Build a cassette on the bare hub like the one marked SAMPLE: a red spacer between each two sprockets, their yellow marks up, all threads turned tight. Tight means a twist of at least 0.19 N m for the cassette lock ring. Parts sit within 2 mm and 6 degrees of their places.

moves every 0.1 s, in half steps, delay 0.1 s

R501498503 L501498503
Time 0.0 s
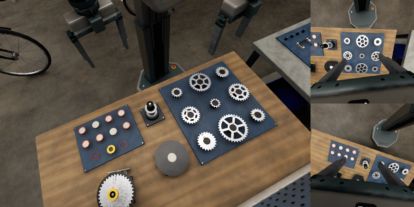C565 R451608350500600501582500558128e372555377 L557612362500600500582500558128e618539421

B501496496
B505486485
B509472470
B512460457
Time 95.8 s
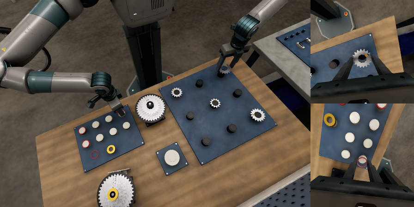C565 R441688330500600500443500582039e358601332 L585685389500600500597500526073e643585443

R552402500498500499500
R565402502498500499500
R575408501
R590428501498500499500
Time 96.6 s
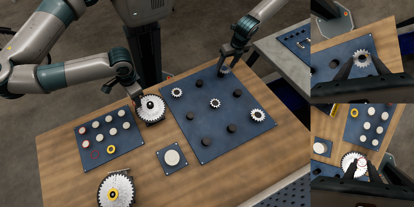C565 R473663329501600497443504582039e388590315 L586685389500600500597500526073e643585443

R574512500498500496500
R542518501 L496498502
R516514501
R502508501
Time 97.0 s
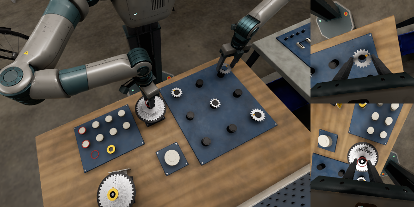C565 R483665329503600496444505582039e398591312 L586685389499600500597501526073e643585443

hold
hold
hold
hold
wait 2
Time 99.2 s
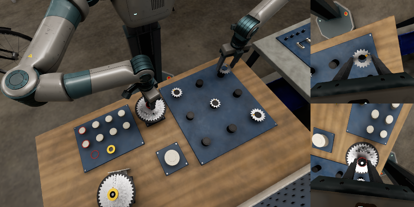C565 R482669329500600500443500582039e399594312 L586685389499600500597500526073e643585443

R496510502
R496520502
R497520501
R497514501500500500511
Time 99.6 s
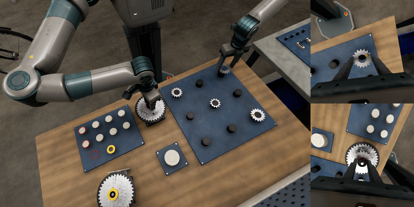C565 R482672329500600500443500582039e399595312 L586685389499600500597501526073e643585443

hold
hold
hold
R499496502 L496496500498498499500
R499486502 L478492490500494500500
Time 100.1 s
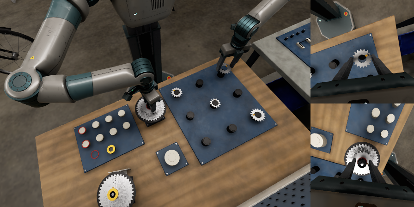C565 R482673329500600500443500582050e399597312 L586685389500600500597500526073e643585443

R497472501500500500503 L455486478500486500500
R493448500 L426478460500478500500e483494401
R481434493 L404470446499470502500e473490376
R449444479 L390466439498466503500e460490363
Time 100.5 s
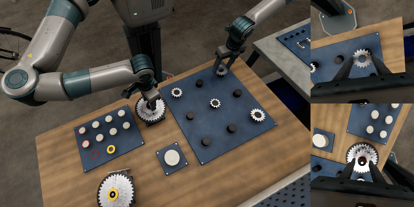C565 R482667329500600500443500582053e399594312 L577683384500600500594500535073e642585434

R417468463 L385464436498464503500e451496362
R393490453 L382464436498464503500e441496365
R385502450 L380464435498462503500e435498368
R383510449 L383464434497462505500e427496377
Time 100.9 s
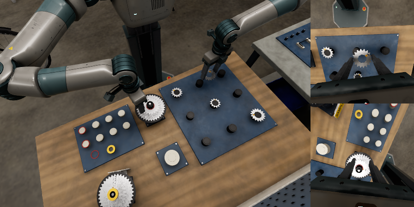C565 R465662321500600500443500582053e380589318 L554676371498600499582502558073e630583403

R386518448 L383466434497462505500e422490384
R389528450 L386466434497462505500
R392536450 L385464436495462504500
R395542452e429508552 L386464437496462502500
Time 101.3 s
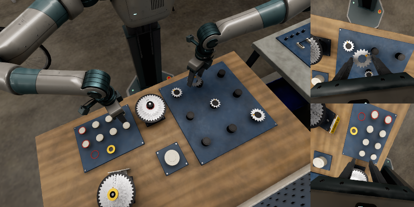C565 R445667311500600501443499582053e362590328 L534670359497600496566505575073e615581383

R397548453e434504551 L386466437496462502500
R397552453 L387468435496462502500
R397552453 L386472434495462504500
R399552454 L386480434495464504500e392498431
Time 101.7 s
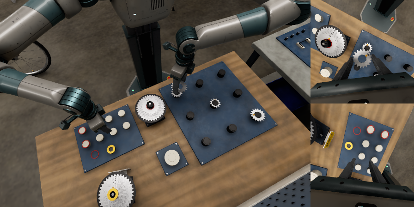C565 R429675303500600501443499582053e353591335 L515665348497600494548506587073e601580370

R399550454497500501500 L386488434496464502500e389500436
R399552454 L386494434494462501500
R402548454 L389498436494462501500
R415542462 L407508445494468501500
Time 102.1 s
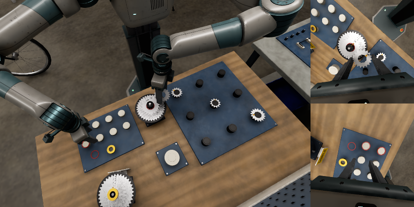C565 R410685294500600501443500582053e345592343 L495663336498600492527508596073e581580358

R434532470 L430514460494474501500
R460520481 L462516478496482502500
R479508492 L485514493496488502500
hold
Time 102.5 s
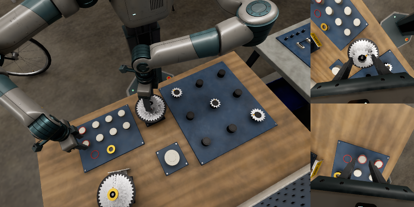C565 R398691289500600500443500582053e342594346 L482666328499599490510510599073e565583352

R499498502 L502502501
hold
hold
hold
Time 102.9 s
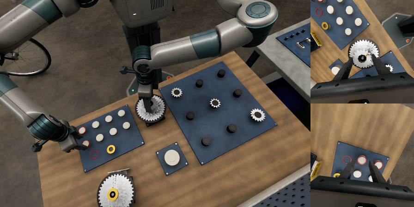C565 R398691289500600500443500582053e342594347 L482666328499599489510511599073e565583352

hold
hold
L502498504
hold
R503496502 L504498505
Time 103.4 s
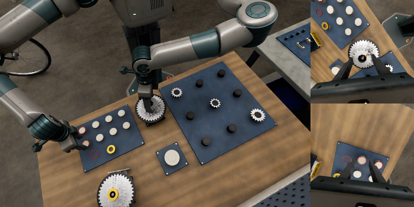C565 R398691289500600500443500582053e342594347 L482666328499599489510511599073e565583352

R505496503
hold
hold
hold
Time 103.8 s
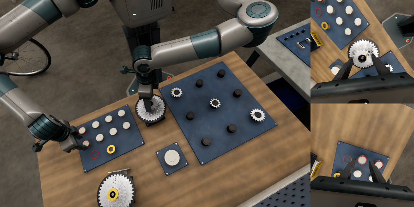C565 R399691289500600500443500582053e342594346 L483666329499599489510511599073e565583352

hold
R502510501 L500504504
R503520502 L498510506
R503526502 L498512506
R502520501 L500510504
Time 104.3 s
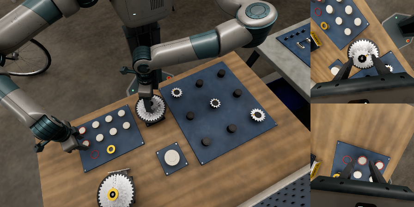C565 R399694289500600500443500582053e343595346 L482668329499599489510511599073e565584352

R501514503 L500504500
R501508503 L500502496
R501504503 L503500495500502500500
R501502503 L508502495
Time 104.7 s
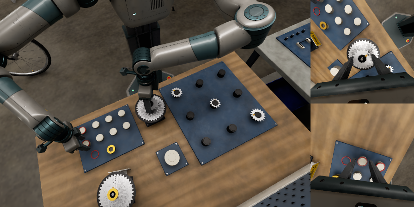C565 R399696289500600500443500582053e343596345 L483669329499599489510511599073e565585352

L504502498504502500500
L500502500510500499500
L501504503514498500500
L502504504514498500500
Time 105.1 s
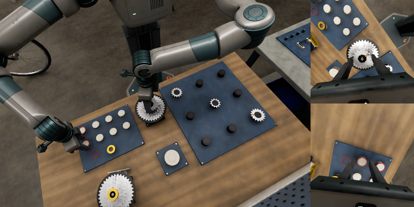C565 R399697289500600500443500582053e343596345 L483669329499600494510506599073e565585352

L502502504510498499500
hold
R501496503
hold
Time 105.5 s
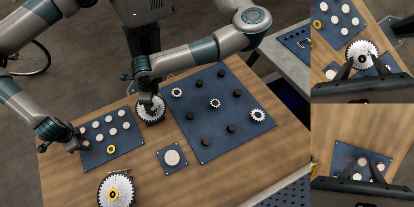C565 R399697289500600500443500582053e343596345 L483670329500600500509500600073e563587352

hold
L502508504
L502516504
L502518504
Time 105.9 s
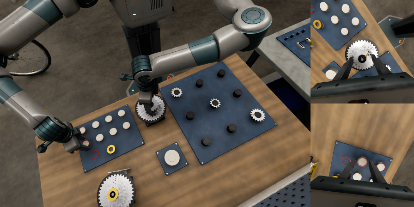C565 R399697289500600500443500582053e343596345 L483670329500600500509500600073e563587352

L502512504
hold
hold
hold
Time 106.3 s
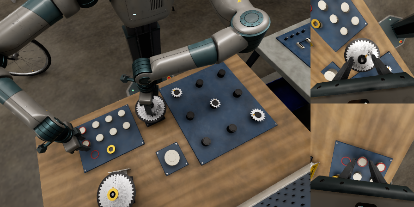C565 R399697289500600500443500582053e343596345 L483673329500600500509500600073e563589352

R501498503500500500460 L502498504500500500511
R501498503500500500460
R501496503500500500460
hold
R502494501 L501492503
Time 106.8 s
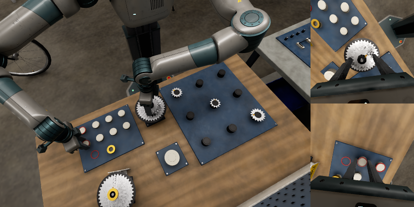C565 R399697289500600500443500582039e343596345 L483673329500600500509500600084e563589352

R502488501 L501480503
R503476502 L503458502
R502462504 L512436500
R512452510 L538434500
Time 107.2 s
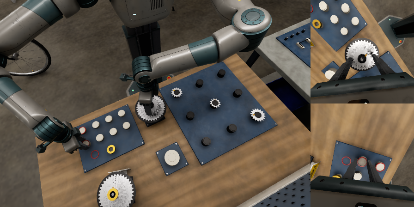C565 R399694288500600500443500582039e343595346 L483668329500600500509500600084e564585352

R533444519 L577456499
R560444532e509482487 L613482498
R591444544500500500500e511488483 L629498495500498500500e602492541
R607448552498500499500e529490466 L634504495e602494544
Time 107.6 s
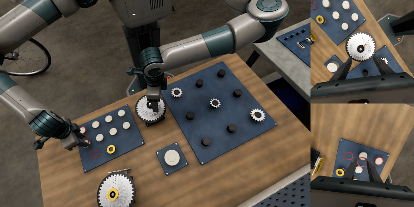C565 R404686291500600500443501582039e343593346 L494661328500600499509501600084e574581355

R614450556 L631508496
R613452558 L628514497
R614450559 L628518497
R615450557499500497500 L628522497501498498500
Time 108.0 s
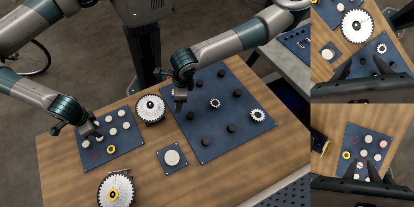C565 R426676301501600498444502583039e351592337 L520663327499600499508501600084e597582367

R615450557e567494443 L628526497
R615452557e580486438 L626528495
R615454557498498499500 L626530495
R616460560 L628532497500498500500
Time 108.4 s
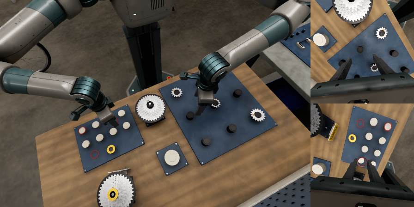C565 R446668311502600497444503583039e364590327 L543668325500600500508500600084e610584378

R619468559498500499500 L628530497e557514560
R620480560 L626530495e548510555
R621490559499500497500 L626530495
R609500556 L626532495
